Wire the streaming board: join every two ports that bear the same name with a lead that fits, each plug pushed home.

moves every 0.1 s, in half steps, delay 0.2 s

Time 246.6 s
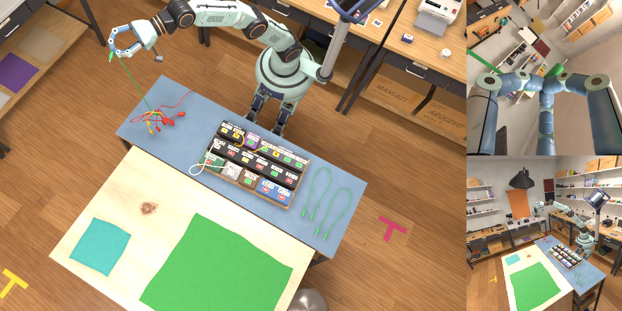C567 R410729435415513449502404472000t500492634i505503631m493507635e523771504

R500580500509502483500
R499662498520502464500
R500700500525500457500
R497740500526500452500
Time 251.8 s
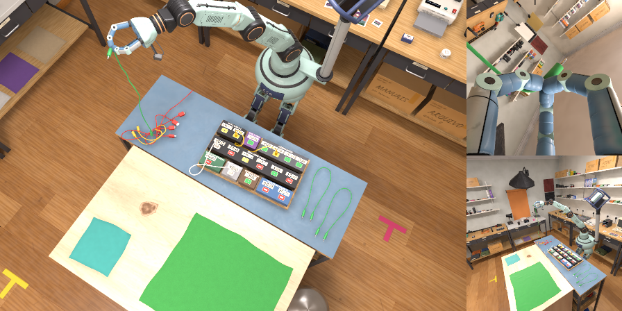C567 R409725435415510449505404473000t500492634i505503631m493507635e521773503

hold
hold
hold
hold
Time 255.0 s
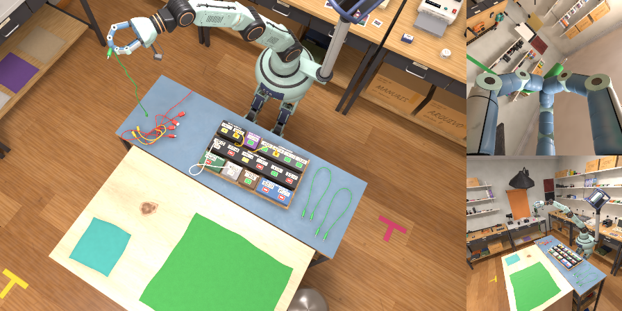C567 R409725435415510449505404473000t500492634i505503631m493507635e521773503

hold
hold
hold
hold
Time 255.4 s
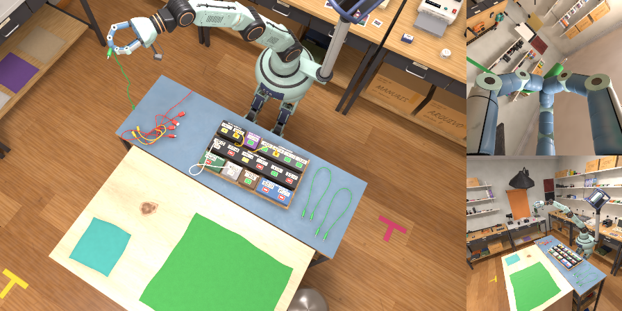C567 R409725435415510449505404473000t500492634i505503631m493507635e521773503

hold
hold
hold
hold
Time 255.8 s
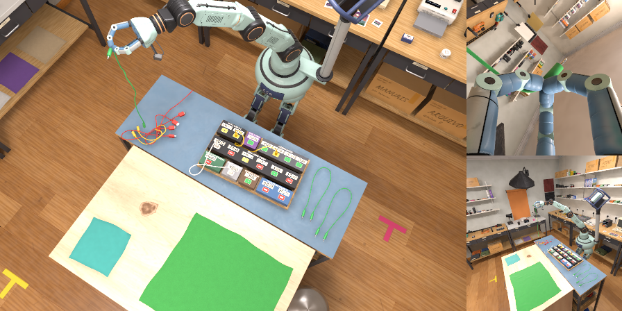C567 R409725435415510449505404473000t500492634i505503631m493507635e521773503

hold
hold
hold
hold
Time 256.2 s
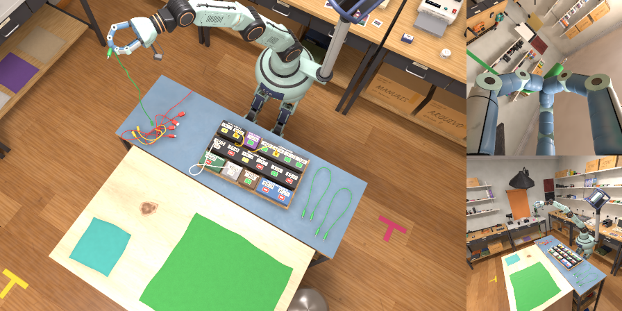C567 R409725435415510449505404473000t500492634i505503631m493507635e521773503

hold
hold
hold
hold
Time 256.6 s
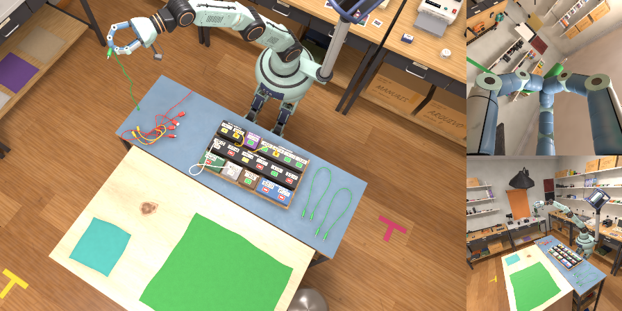C567 R409725435415510449505404473000t500492634i505503631m493507635e521773503

hold
hold
hold
hold
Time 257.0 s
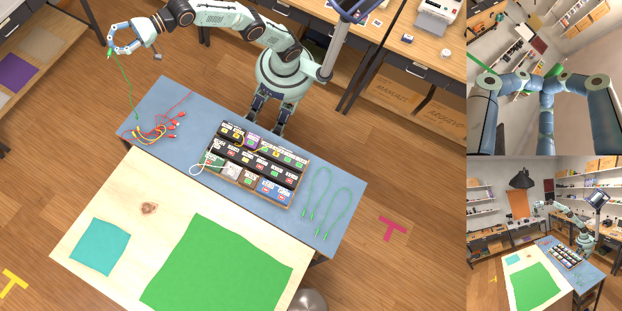C567 R409725435415510449505404473000t500492634i505503631m493507635e521773503

hold
hold
hold
hold
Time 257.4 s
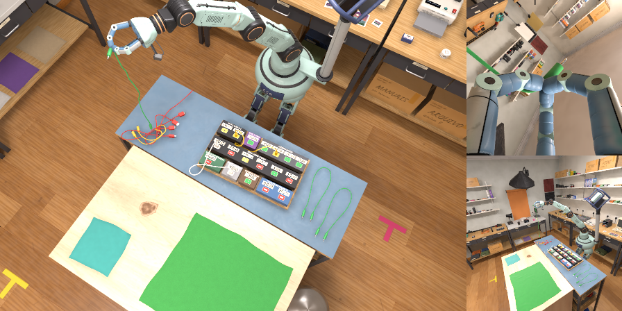C567 R409725435415510449505404473000t500492634i505503631m493507635e521773503

hold
hold
hold
hold
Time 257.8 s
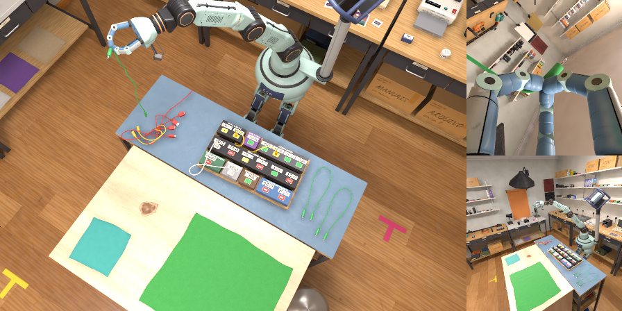C567 R409725435415510449505404473000t500492634i505503631m493507635e521773503

hold
hold
hold
hold
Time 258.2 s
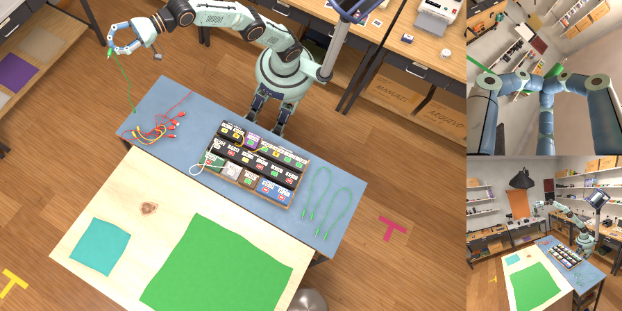C567 R409725435415510449505404473000t500492634i505503631m493507635e521773503

hold
hold
hold
hold
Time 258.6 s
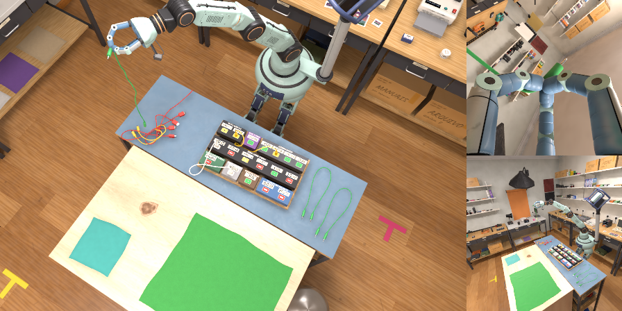C567 R409725435415510449505404473000t500492634i505503631m493507635e521773503

hold
hold
hold
hold
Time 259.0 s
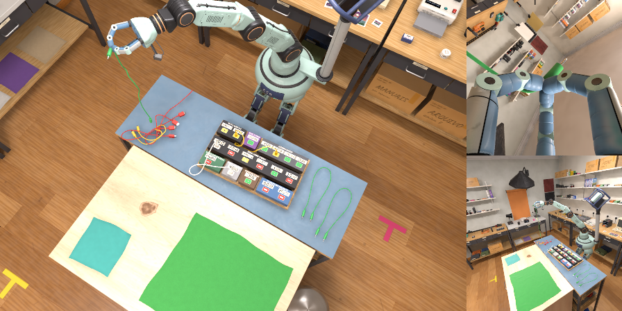C567 R409725435415510449505404473000t500492634i505503631m493507635e521773503

hold
hold
hold
hold
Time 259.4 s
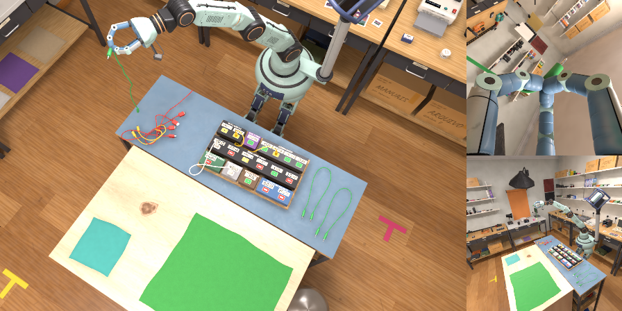C567 R409725435415510449505404473000t500492634i505503631m493507635e521773503

hold
hold
hold
hold
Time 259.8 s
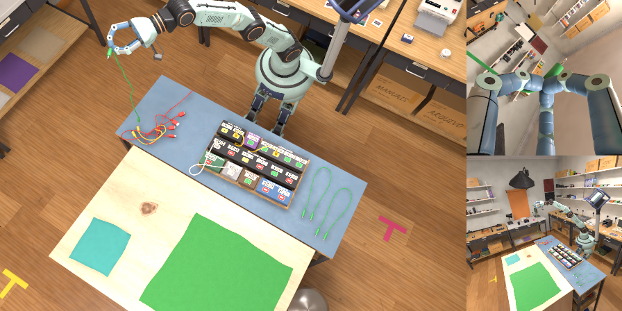C567 R409725435415510449505404473000t500492634i505503631m493507635e521773503

hold
hold
hold
hold
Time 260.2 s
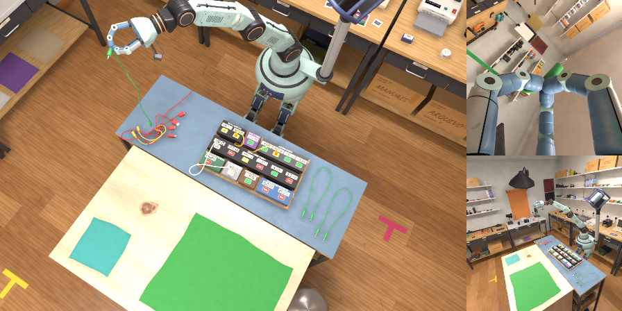C567 R409725435415510449505404473000t500492634i505503631m493507635e521773503

hold
hold
hold
hold
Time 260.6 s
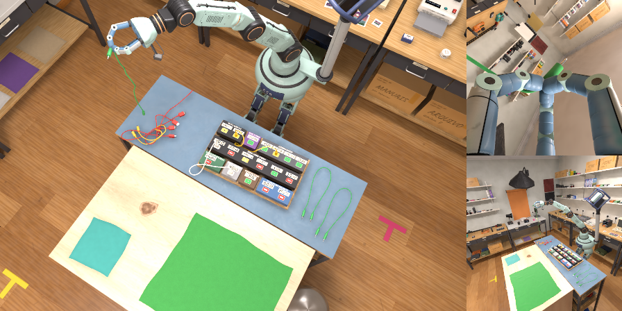C567 R409725435415510449505404473000t500492634i505503631m493507635e521773503

hold
hold
hold
hold
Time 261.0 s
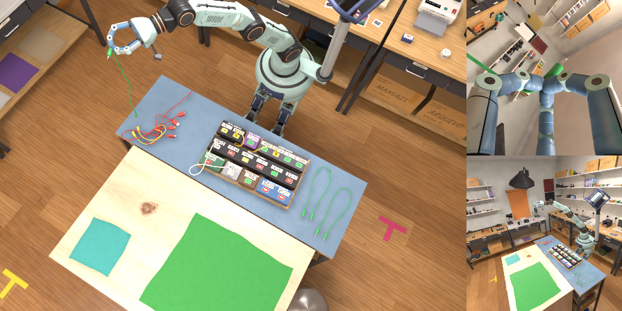C567 R409725435415510449505404473000t500492634i505503631m493507635e521773503

hold
hold
hold
hold
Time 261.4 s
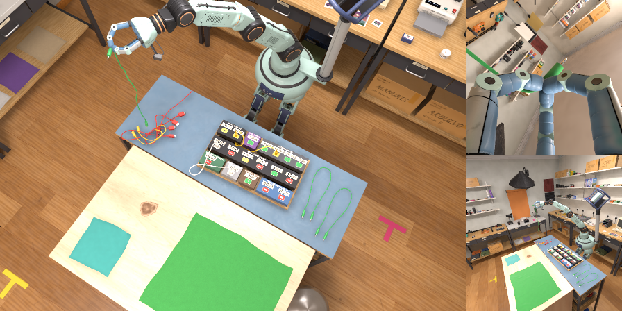C567 R409725435415510449505404473000t500492634i505503631m493507635e521773503

hold
hold
hold
hold
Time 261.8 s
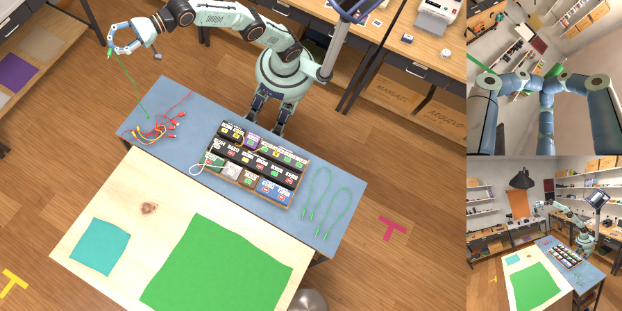C567 R409725435415510449505404473000t500492634i505503631m493507635e521773503

hold
hold
hold
hold
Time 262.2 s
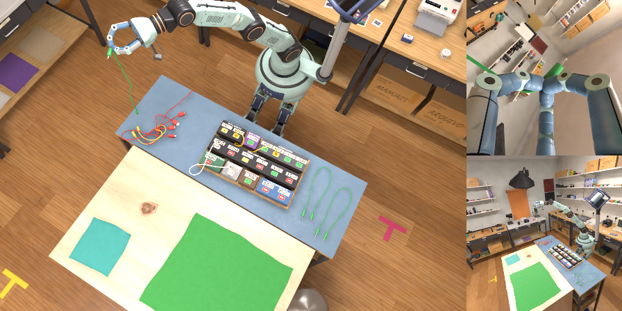C567 R409725435415510449505404473000t500492634i505503631m493507635e521773503

hold
hold
hold
hold
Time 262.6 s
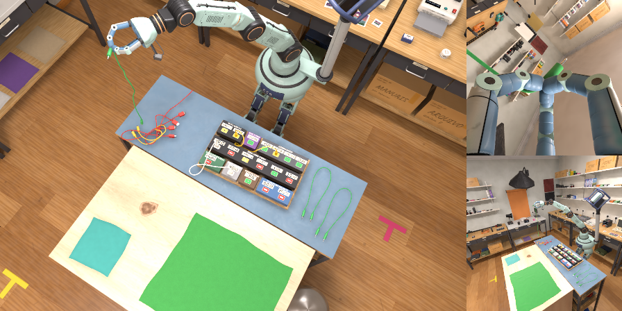C567 R409725435415510449505404473000t500492634i505503631m493507635e521773503

hold
hold
hold
hold
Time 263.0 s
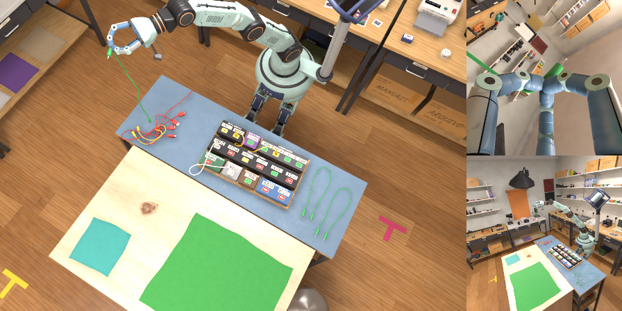C567 R409725435415510449505404473000t500492634i505503631m493507635e521773503

hold
hold
hold
hold
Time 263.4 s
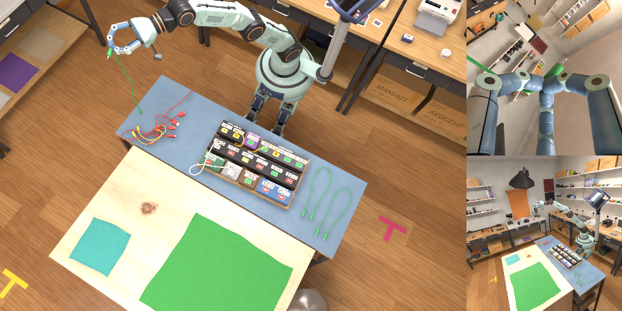C567 R409725435415510449505404473000t500492634i505503631m493507635e521773503

hold
hold
hold
hold
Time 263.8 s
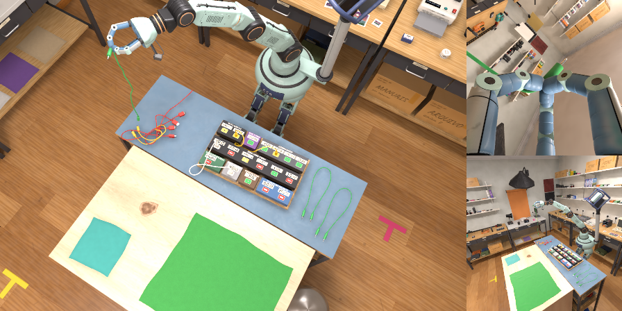C567 R409725435415510449505404473000t500492634i505503631m493507635e521773503

hold
hold
hold
hold
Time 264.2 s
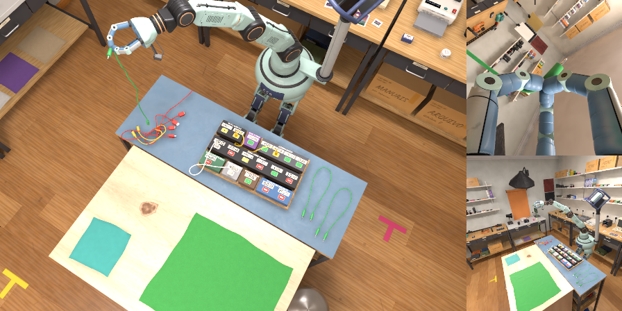C567 R409725435415510449505404473000t500492634i505503631m493507635e521773503

hold
hold
hold
hold
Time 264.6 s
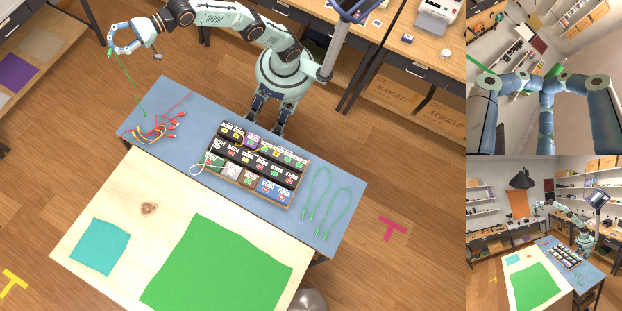C567 R409725435415510449505404473000t500492634i505503631m493507635e521773503

hold
hold
hold
hold
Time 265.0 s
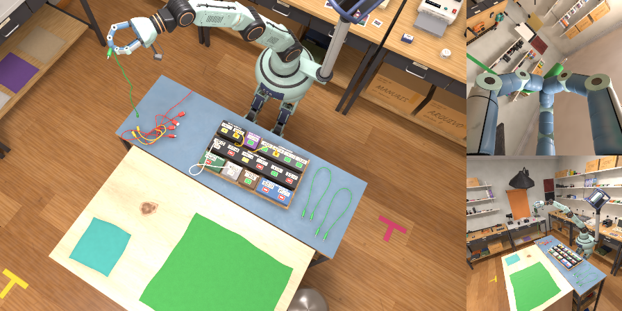C567 R409725435415510449505404473000t500492634i505503631m493507635e521773503

hold
hold
hold
hold
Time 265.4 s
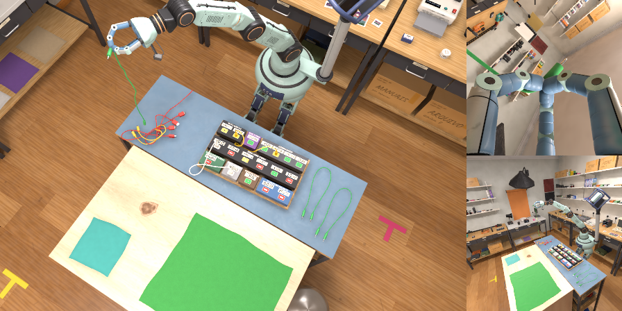C567 R409725435415510449505404473000t500492634i505503631m493507635e521773503

hold
hold
hold
hold
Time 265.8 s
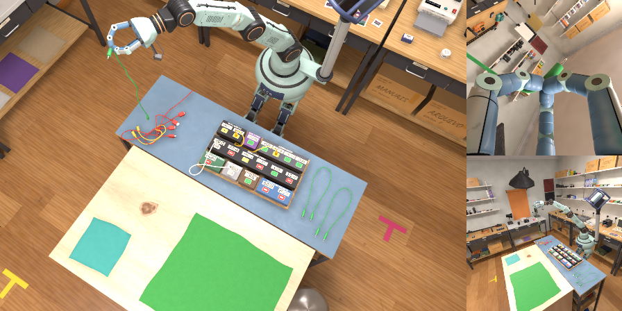C567 R409725435415510449505404473000t500492634i505503631m493507635e521773503

hold
hold
hold
hold
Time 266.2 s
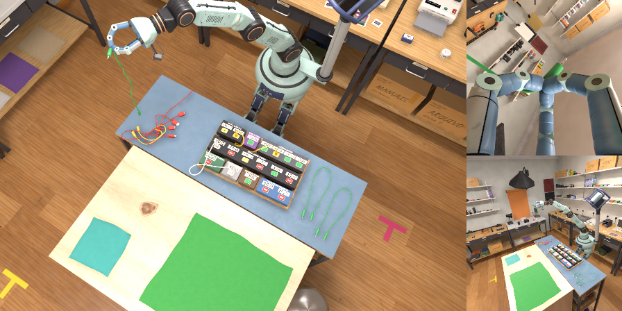C567 R409725435415510449505404473000t500492634i505503631m493507635e521773503

hold
hold
hold
hold
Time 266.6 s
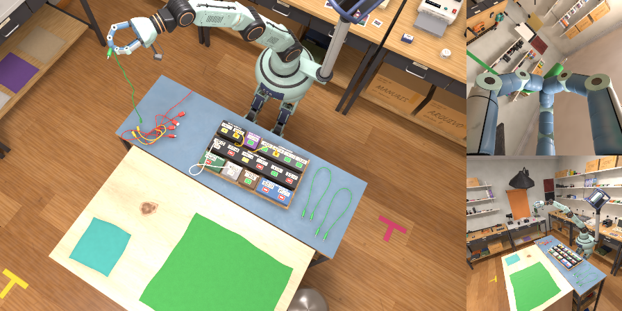C567 R409725435415510449505404473000t500492634i505503631m493507635e521773503

hold
hold
hold
hold
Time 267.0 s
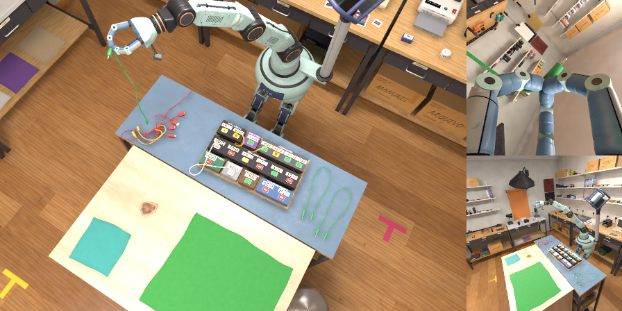C567 R409725435415510449505404473000t500492634i505503631m493507635e521773503

hold
hold
hold
hold
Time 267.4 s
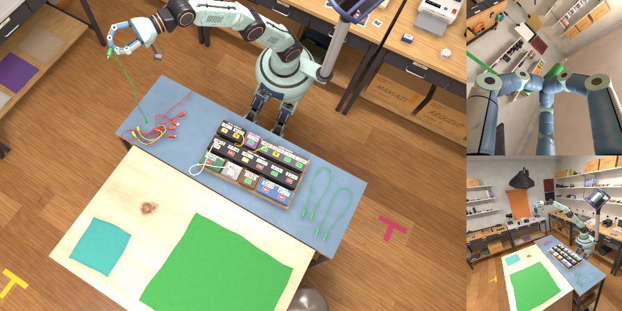C567 R409725435415510449505404473000t500492634i505503631m493507635e521773503

hold
hold
hold
hold
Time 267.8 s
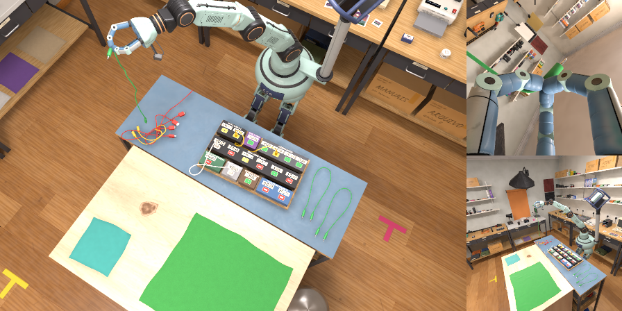C567 R409725435415510449505404473000t500492634i505503631m493507635e521773503

hold
hold
hold
hold
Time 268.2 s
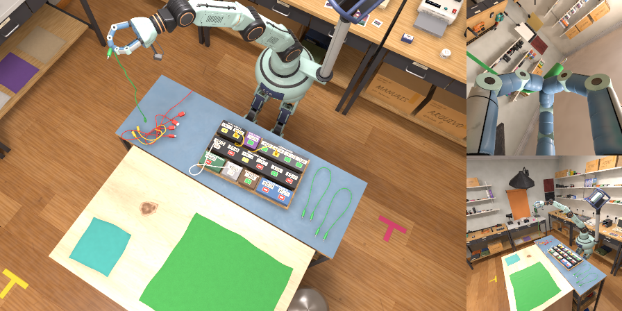C567 R409725435415510449505404473000t500492634i505503631m493507635e521773503

hold
hold
hold
hold
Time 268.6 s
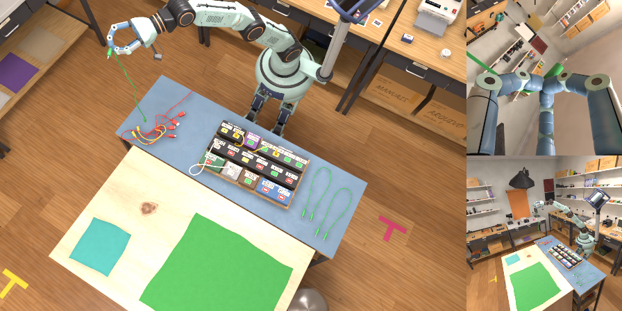C567 R409725435415510449505404473000t500492634i505503631m493507635e521773503

hold
hold
hold
hold
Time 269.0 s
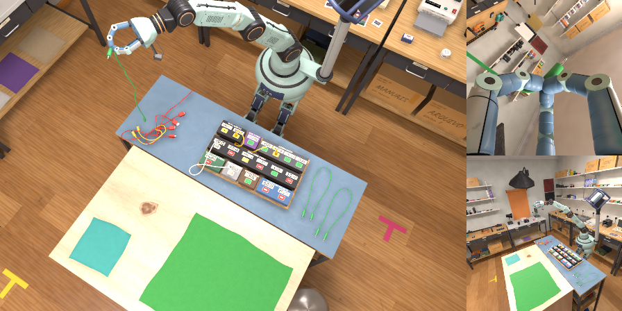C567 R409725435415510449505404473000t500492634i505503631m493507635e521773503

hold
hold
R517510509505500493500
R536522520507502487500
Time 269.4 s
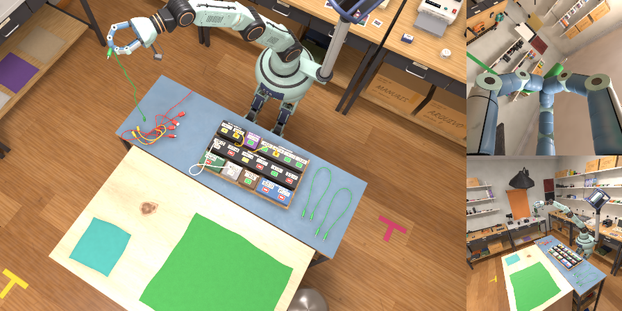C567 R409725435415510449505404473000t500492634i505503631m493507635e521773503

R553528529509502483500t500520483i480488480m524483473
R560538532511502479500t500521481i478487477m526482469
R560544532511504479500t500523478i476486473m528481465
R559550530511504479500t500524477i476485472m528480463
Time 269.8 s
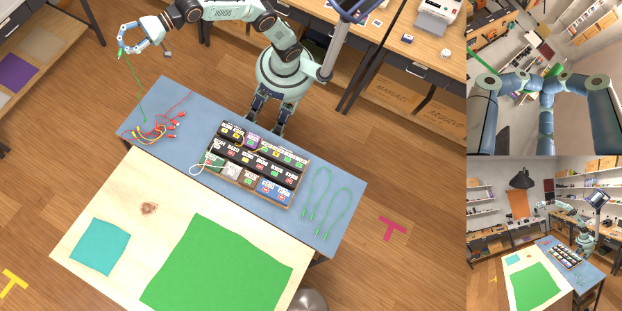C567 R418731440416521450496405468000t500492634i505503631m493507635e531765508

R561554529511502479500
R562558528513502477500
R564564523514504476500
R565570518514504476500
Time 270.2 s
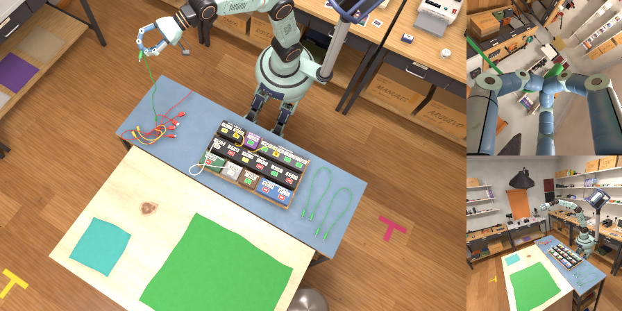C567 R431743446419537454481410462000t500492634i505503631m493507635e546757515

R561576513514502476500
R560582509516502475500
R556586500519502475500
R551590493519502475500
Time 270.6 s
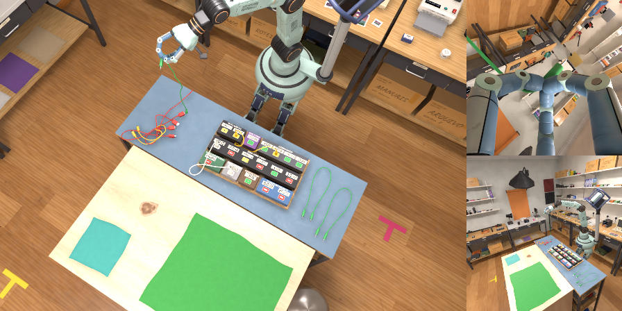C567 R445759450426554461466418454000t500492634i505503631m493507635e557754520

R547594489520502474500
R545594485521502476500
R549588485523502477500
R558586483522500480500
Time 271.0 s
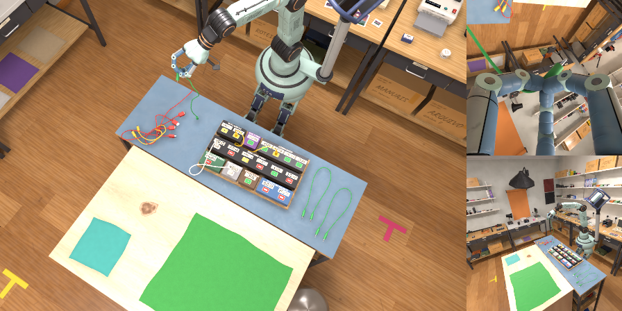C567 R456779449436571471452433444000t500492634i505503631m493507635e560753522

R568578480522498483500
R576570476523496484500
R580564476525492486500
R583562476524492489500
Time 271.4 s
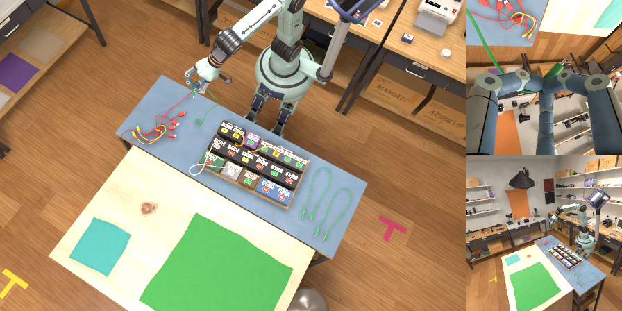C567 R469797446446583484444450434000t500492634i505503631m493507635e560754520

R583562476525492490500
R583562476527490492500
R578568477528490493500
R575574479529490495500
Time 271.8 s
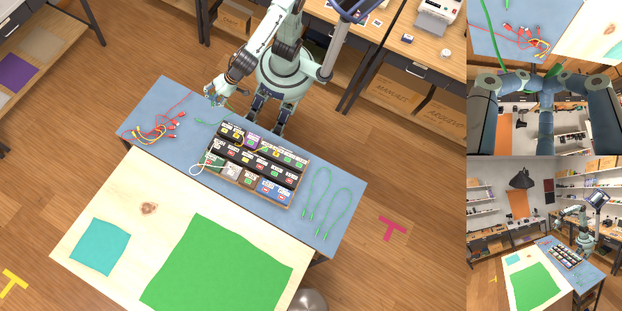C567 R487811441453588497445468423000t500492634i505503631m493507635e560754518

R570578479530492497500
R565582479533492500500
R559586482534490501500t500523479i477486474m527481466
R559590484534490501500t500520483i480488480m524483472
